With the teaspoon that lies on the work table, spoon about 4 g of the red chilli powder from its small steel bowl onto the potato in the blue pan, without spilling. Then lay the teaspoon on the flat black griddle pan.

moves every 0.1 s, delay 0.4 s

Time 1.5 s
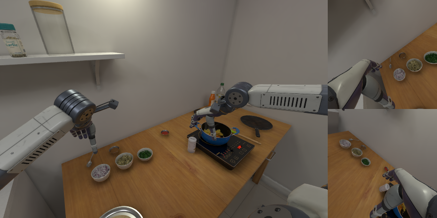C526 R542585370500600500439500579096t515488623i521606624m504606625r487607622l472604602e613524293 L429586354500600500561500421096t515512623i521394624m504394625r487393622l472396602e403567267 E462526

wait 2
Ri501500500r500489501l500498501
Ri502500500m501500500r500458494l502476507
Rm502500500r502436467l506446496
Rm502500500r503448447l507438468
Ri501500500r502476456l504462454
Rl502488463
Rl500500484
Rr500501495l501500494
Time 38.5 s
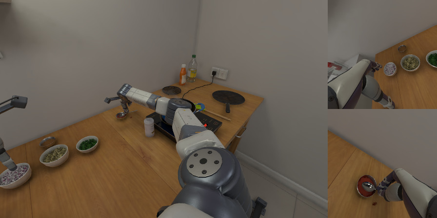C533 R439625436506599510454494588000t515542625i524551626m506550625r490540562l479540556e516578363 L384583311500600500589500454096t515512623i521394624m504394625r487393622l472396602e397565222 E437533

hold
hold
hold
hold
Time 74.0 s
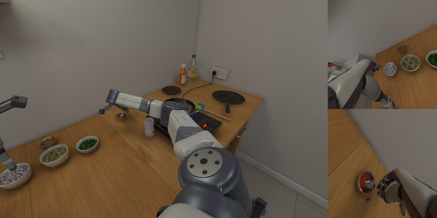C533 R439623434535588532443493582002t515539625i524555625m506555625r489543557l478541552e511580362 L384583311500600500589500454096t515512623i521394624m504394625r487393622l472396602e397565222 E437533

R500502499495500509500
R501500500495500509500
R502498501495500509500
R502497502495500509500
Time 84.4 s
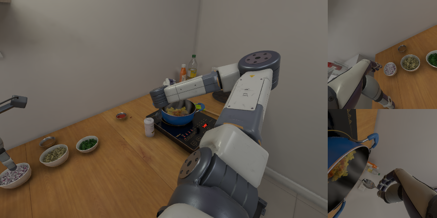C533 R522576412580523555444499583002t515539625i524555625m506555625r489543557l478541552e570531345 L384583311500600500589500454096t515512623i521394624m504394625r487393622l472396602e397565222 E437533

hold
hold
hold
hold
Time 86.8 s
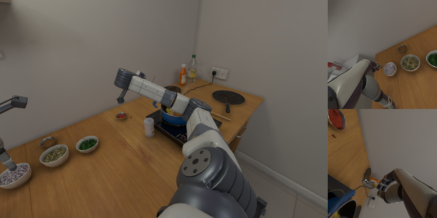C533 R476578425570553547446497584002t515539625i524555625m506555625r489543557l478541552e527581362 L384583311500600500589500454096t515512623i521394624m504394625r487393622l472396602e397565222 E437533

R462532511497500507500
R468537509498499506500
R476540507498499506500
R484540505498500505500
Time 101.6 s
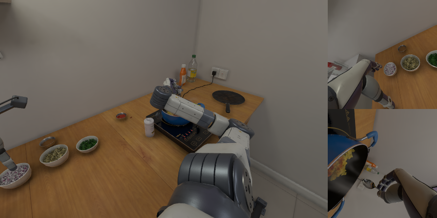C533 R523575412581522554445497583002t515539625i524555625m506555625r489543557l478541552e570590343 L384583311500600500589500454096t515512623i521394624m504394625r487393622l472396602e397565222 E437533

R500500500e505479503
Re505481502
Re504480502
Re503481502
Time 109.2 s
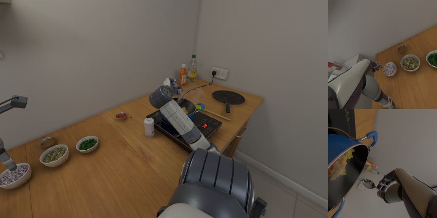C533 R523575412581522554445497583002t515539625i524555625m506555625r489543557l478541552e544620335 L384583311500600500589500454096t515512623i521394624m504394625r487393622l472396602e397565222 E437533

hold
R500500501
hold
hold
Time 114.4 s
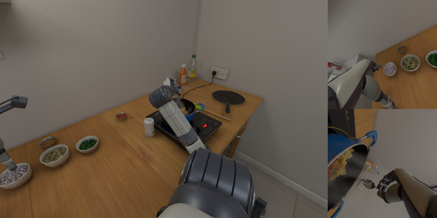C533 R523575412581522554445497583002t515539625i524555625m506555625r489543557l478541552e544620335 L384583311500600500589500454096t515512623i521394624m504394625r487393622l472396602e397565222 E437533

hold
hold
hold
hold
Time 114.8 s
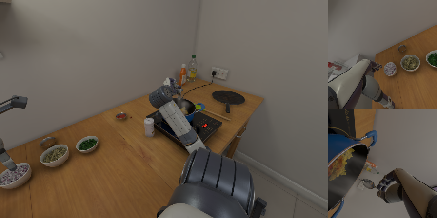C533 R523575412581522554445497583002t515539625i524555625m506555626r489543557l478541552e544620335 L384583311500600500589500454096t515512623i521394624m504394625r487393622l472396602e397565222 E437533

hold
R500499500 L500499500
R500496500e499496499 L500495500e500495500
R500489500e499490499 L500489500e500489500
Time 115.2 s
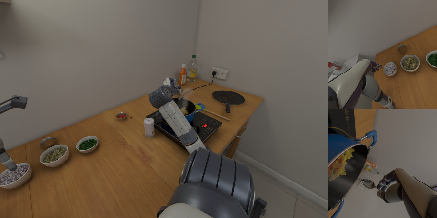C533 R523575412581522554445497583002t515539625i524555625m506555625r489543557l478541552e544620335 L384583311500600500589500454096t515512623i521394624m504394625r487393622l472396602e397565222 E437533

R500483499e500483499 L501483499e500483500
R500478499e500479501 L501478499e500479500
R500473500e499475504 L500473500e500475501
R500475500e499477503 L500475500e500476501
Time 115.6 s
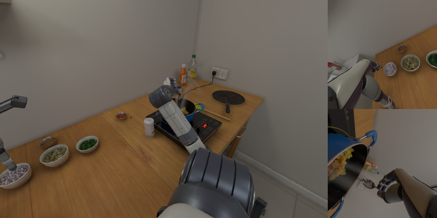C533 R523574412581522554445497583002t515539625i524555625m506555626r489543557l478541552e544618335 L384582312500600500589500454096t515512623i521394624m504394625r487393622l472396602e397562222 E437533

R500478500e500479501 L500478500e500479501
R500479500e500480500 L500480500e500480500
R500478500e500479500 L500479500e500479500
R500478500e500478500 L500478500e500478500
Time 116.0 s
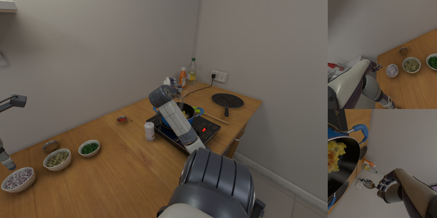C533 R524574412581522555445497583002t515539625i524555625m506555626r489543557l478541552e545619336 L386582311500600500589500455096t515512623i521394624m504394625r487393622l472396602e399563222 E437533

R500479500e500478499 L500479500e500478500
R500478500e500478500 L500478500e500478500
R500479500e500479500 L500479500e500479500
R500479500e500480500 L500479500e500479500
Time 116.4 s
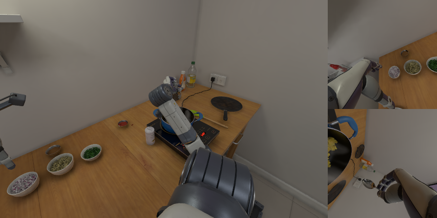C533 R522569414581522555444497583002t515539625i524555625m506555626r489543557l478541552e543614337 L384578312500600500589500455096t515512623i521394624m504394625r487393622l472396602e398559223 E437533

R500480500e500480499 L500481500e500480500
R500479500e501479499 L500480500e500479500
R500481500e501480498 L500481500e500480500
R500486500e502483496 L500485500e500483499
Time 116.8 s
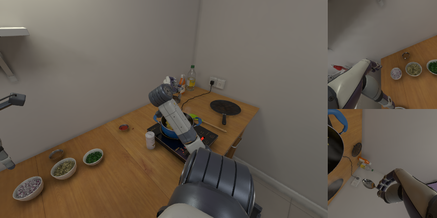C533 R523573411581522554445497584002t515539625i524555625m506555625r489543557l478541552e544618334 L385581310500600500589500454096t515512623i521394624m504394625r487393622l472396602e397562222 E437533

R500493500e502490496 L500493500e500490499
Re501497498
hold
hold
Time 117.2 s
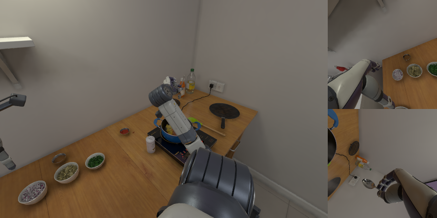C533 R521573410581522554445497584002t515539625i524555625m506555625r489543557l478541552e542618333 L382581310500600500589500454096t515512623i521394624m504394625r487393622l472396602e395562221 E437533

hold
hold
hold
hold
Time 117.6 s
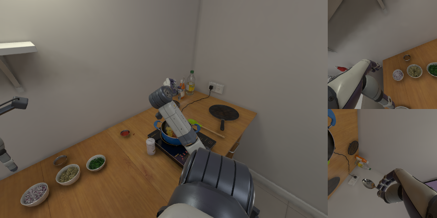C533 R521577412581522554445497584002t515539625i524555625m506555626r489543557l478541552e542622334 L382585312500600500589500454096t515512623i521394624m504394625r487393622l472396602e394566222 E437533

hold
hold
hold
hold
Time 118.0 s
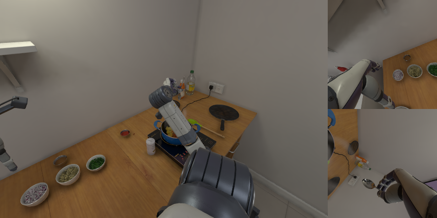C533 R521576412581522554445497584002t515539625i524555625m506555626r489543557l478541552e542622334 L382585312500600500589500454096t515512623i521394624m504394625r487393622l472396602e394566222 E437533

hold
hold
hold
hold
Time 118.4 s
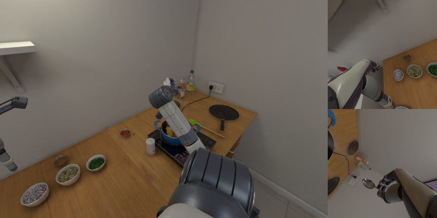C533 R521576412581522554445497584002t515539625i524555625m506555626r489543557l478541552e542622334 L382585312500600500589500454096t515512623i521394624m504394625r487393622l472396602e394566222 E437533

hold
R495505502499500501500
R487513504499500502500
R478522507498500504500
R470529509497500505500
R466534510496500506500
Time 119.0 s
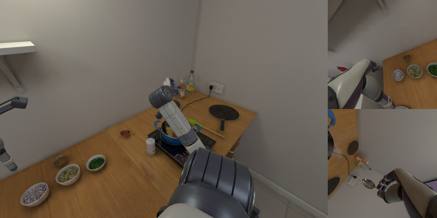C533 R521577412581522554445497584002t515539625i524555625m506555626r489543557l478541552e541622334 L382585312500600500589500454096t515512623i521394624m504394625r487393622l472396602e394566222 E437533

R463537511496500506500
R463537511496499507500
R463536511497499507500
R462535511497500507500
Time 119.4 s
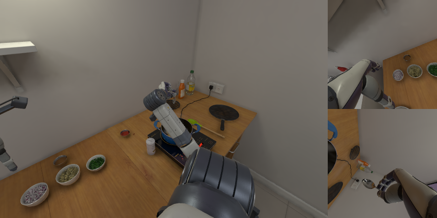C533 R510587415580529553446497584002t515539625i524555625m506555625r489543557l478541552e534625333 L382585312500600500589500454096t515512623i521394624m504394625r487393622l472396602e394566222 E437533

R461533511496500507500
R459531512496499507500
R458529513496499507500
R456527513496499508500
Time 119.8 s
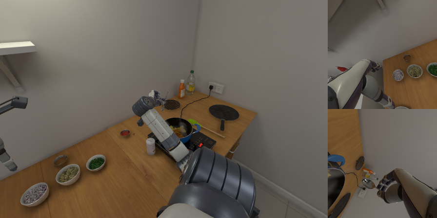C533 R495603420577539551446496584002t515539625i524555625m506555625r489543557l478541552e522627332 L382585312500600500589500454096t515512623i521394624m504394625r487393622l472396602e394566222 E437533

R456526513496500508500
R455525513496500508500
R455525513496499508500
R456526513496499508500
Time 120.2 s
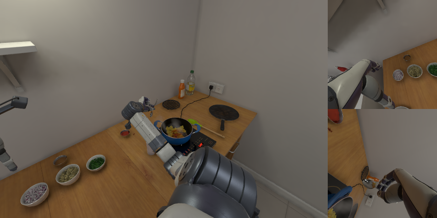C533 R477616425572549548446496584002t515539625i524555625m506555625r489543557l478541552e508626332 L382585312500600500589500454096t515512623i521394624m504394625r487393622l472396602e394566222 E437533

R458528513496499508500
R463532511496499507500
R469536509496499506500
R476539508497499505500
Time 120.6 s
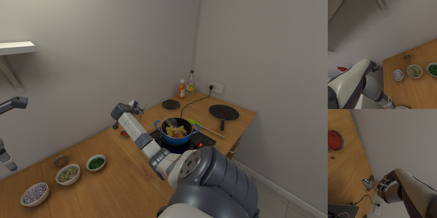C533 R458628431566560545447495585002t515539625i524555625m506555625r489543557l478541552e493620333 L382585312500600500589500454096t515512623i521394624m504394625r487393622l472396602e394566222 E437533

R483539506498500505500
R490535503
R495528501
R498520500500499501500
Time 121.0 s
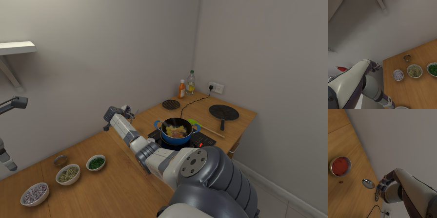C533 R443642435560568542447495585002t515539625i524555625m506555625r489543557l478541552e483613335 L382585312500600500589500454096t515512623i521394624m504394625r487393622l472396602e394566222 E437533

R499515499
R498511499499500503500
R496507500498500504500
R497505500496500506500
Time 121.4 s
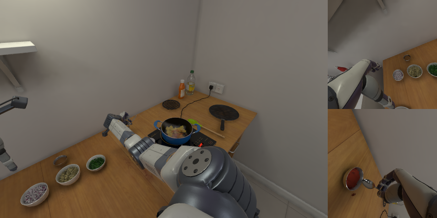C533 R439656436558571540447494585002t515539625i524555625m506555625r489543557l478541552e479609336 L382585312500600500589500454096t515512623i521394624m504394625r487393622l472396602e394566222 E437533

R499505500495500508500
R500505501493500512500
R501506502492500515500
R502507503491500517500
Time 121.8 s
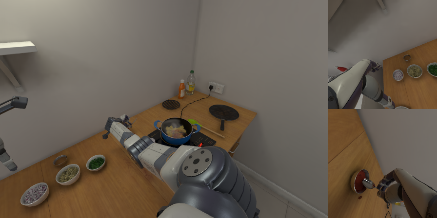C533 R437660436554574539447494585002t515539625i524555625m506555626r489543557l478541552e479608336 L382585312500600500589500454096t515512623i521394624m504394625r487393622l472396602e394566222 E437533

R502507503491500517500
R501506502491500515500
R500504501493500512500
R499504500495500509500
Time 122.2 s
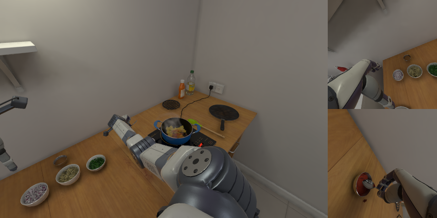C533 R437663436540586531449493585002t515539625i524555625m506555626r489543557l478541552e482610337 L382585312500600500589500454096t515512623i521394624m504394625r487393622l472396602e394566222 E437533

R499502500495500508500
R500501500495500509500
R502499501495500510500
R504498502494500510500
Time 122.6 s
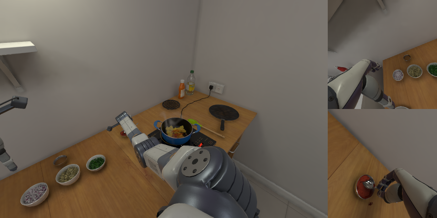C533 R436665436521596521450492586002t515539625i524555625m506555626r489543557l478541552e484611338 L382585312500600500589500454096t515512623i521394624m504394625r487393622l472396602e394566222 E437533

R504496503494500510500
R504494502495500509500
R505493500496500507500
R505490499497500505500
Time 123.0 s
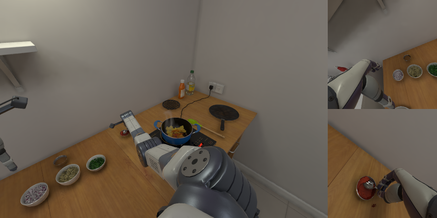C533 R436666436508599514451492587002t515539625i524555625m506555626r489543557l478541552e487611339 L382585312500600500589500454096t515512623i521394624m504394625r487393622l472396602e394566222 E437533

R505490498498500504500
R504493498
hold
hold
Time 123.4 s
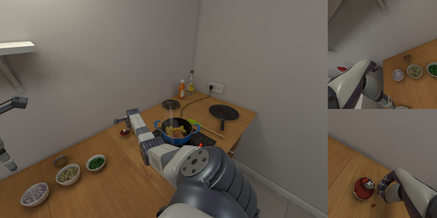C533 R438663436497600507452492587002t515539625i524555625m506555626r489543557l478541552e489612339 L382585312500600500589500454096t515512623i521394624m504394625r487393622l472396602e394566222 E437533

hold
hold
hold
hold
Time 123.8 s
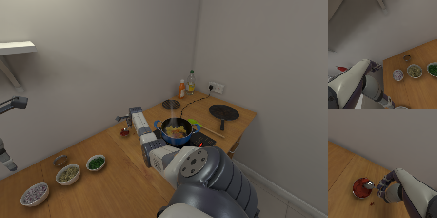C533 R439661436494600506452492587002t515539625i524555625m506555626r489543557l478541552e490613339 L382585312500600500589500454096t515512623i521394624m504394625r487393622l472396602e394566222 E437533

hold
hold
hold
hold
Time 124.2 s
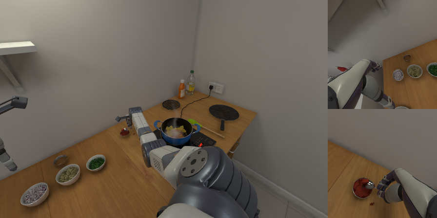C533 R439661436494600506452492587002t515539625i524555625m506555626r489543557l478541552e490613339 L382585312500600500589500454096t515512623i521394624m504394625r487393622l472396602e394566222 E437533

hold
hold
hold
hold
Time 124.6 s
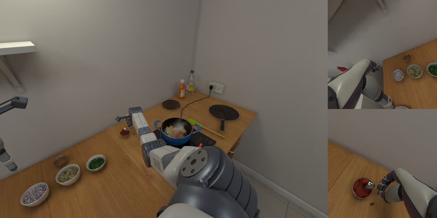C533 R439661436494600506452492587002t515539625i524555625m506555626r489543557l478541552e490613339 L382585312500600500589500454096t515512623i521394624m504394625r487393622l472396602e394566222 E437533

hold
hold
hold
hold
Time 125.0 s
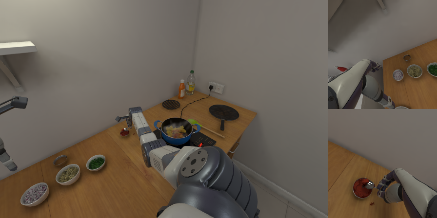C533 R439661436494600506452492587002t515539625i524555625m506555626r489543557l478541552e490613339 L382585312500600500589500454096t515512623i521394624m504394625r487393622l472396602e394566222 E437533

hold
hold
hold
hold
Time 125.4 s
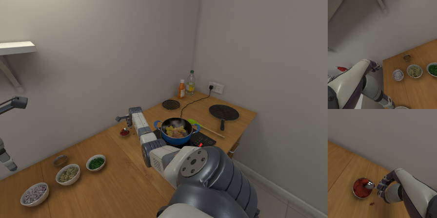C533 R439661436494600506452492587002t515539625i524555625m506555626r489543557l478541552e490613339 L382585312500600500589500454096t515512623i521394624m504394625r487393622l472396602e394566222 E437533

hold
hold
hold
hold
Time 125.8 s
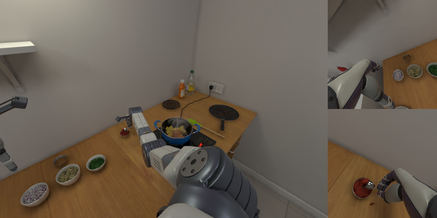C533 R439661436494600506452492587002t515539625i524555625m506555626r489543557l478541552e490613339 L382585312500600500589500454096t515512623i521394624m504394625r487393622l472396602e394566222 E437533

hold
hold
hold
hold
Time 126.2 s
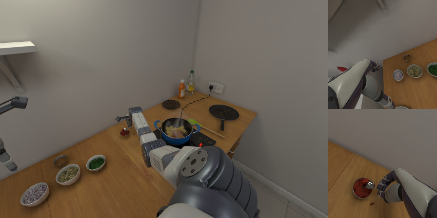C533 R439661436494600506452492587002t515539625i524555625m506555626r489543557l478541552e490613339 L382585312500600500589500454096t515512623i521394624m504394625r487393622l472396602e394566222 E437533

hold
hold
hold
hold
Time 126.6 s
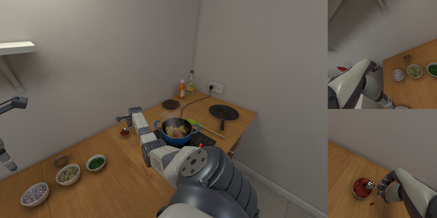C533 R439661436494600506452492587002t515539625i524555625m506555626r489543557l478541552e490613339 L382585312500600500589500454096t515512623i521394624m504394625r487393622l472396602e394566222 E437533

hold
hold
hold
hold
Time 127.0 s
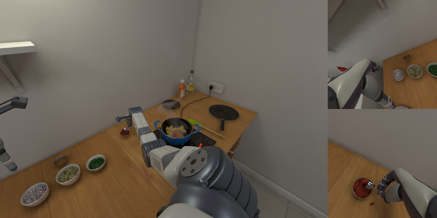C533 R439661436494600506452492587002t515539625i524555625m506555626r489543557l478541552e490613339 L382585312500600500589500454096t515512623i521394624m504394625r487393622l472396602e394566222 E437533

hold
hold
hold
hold
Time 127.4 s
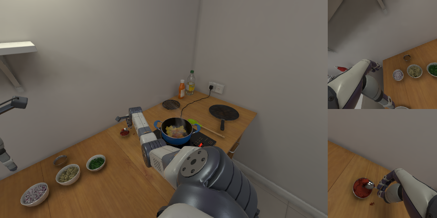C533 R439661436494600506452492587002t515539625i524555625m506555626r489543557l478541552e490613339 L382585312500600500589500454096t515512623i521394624m504394625r487393622l472396602e394566222 E437533

hold
hold
hold
hold
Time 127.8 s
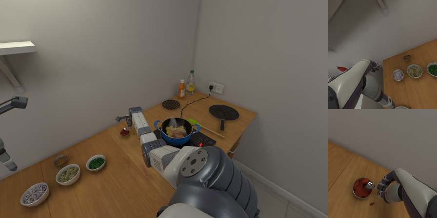C533 R439661436494600506452492587002t515539625i524555625m506555626r489543557l478541552e490613339 L382585312500600500589500454096t515512623i521394624m504394625r487393622l472396602e394566222 E437533

hold
hold
hold
hold
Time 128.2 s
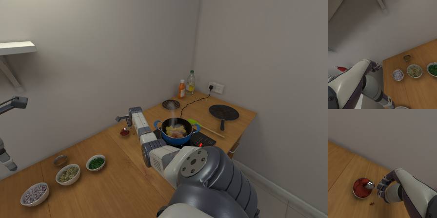C533 R439661436494600506452492587002t515539625i524555625m506555626r489543557l478541552e490613339 L382585312500600500589500454096t515512623i521394624m504394625r487393622l472396602e394566222 E437533

hold
hold
hold
hold
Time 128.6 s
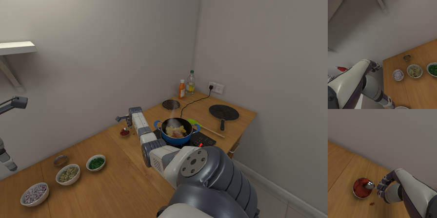C533 R439661436494600506452492587002t515539625i524555625m506555626r489543557l478541552e490613339 L382585312500600500589500454096t515512623i521394624m504394625r487393622l472396602e394566222 E437533

hold
hold
hold
hold
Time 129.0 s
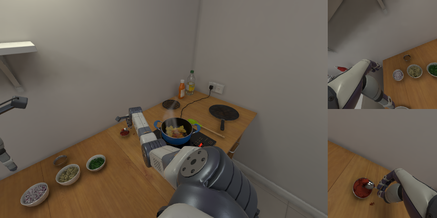C533 R439661436494600506452492587002t515539625i524555625m506555626r489543557l478541552e490613339 L382585312500600500589500454096t515512623i521394624m504394625r487393622l472396602e394566222 E437533

hold
hold
hold
hold
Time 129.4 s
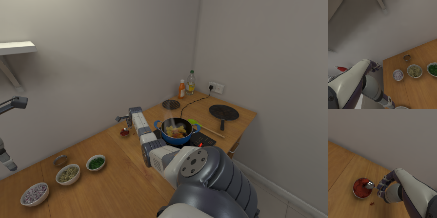C533 R439661436494600506452492587002t515539625i524555625m506555626r489543557l478541552e490613339 L382585312500600500589500454096t515512623i521394624m504394625r487393622l472396602e394566222 E437533

hold
hold
hold
hold
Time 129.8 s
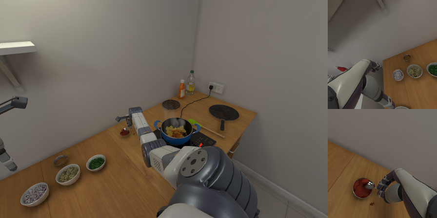C533 R439661436494600506452492587002t515539625i524555625m506555626r489543557l478541552e490613339 L382585312500600500589500454096t515512623i521394624m504394625r487393622l472396602e394566222 E437533

hold
hold
hold
hold
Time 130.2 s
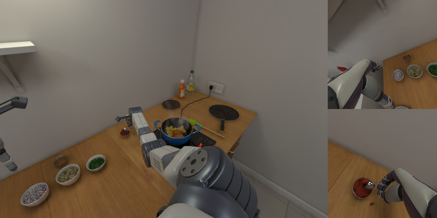C533 R439661436494600506452492587002t515539625i524555625m506555626r489543557l478541552e490613339 L382585312500600500589500454096t515512623i521394624m504394625r487393622l472396602e394566222 E437533

hold
hold
hold
hold
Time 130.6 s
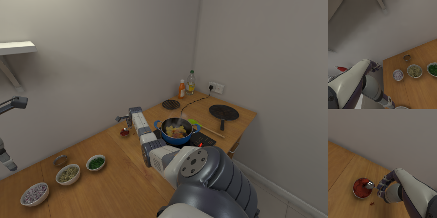C533 R439661436494600506452492587002t515539625i524555625m506555626r489543557l478541552e490613339 L382585312500600500589500454096t515512623i521394624m504394625r487393622l472396602e394566222 E437533

hold
hold
hold
hold
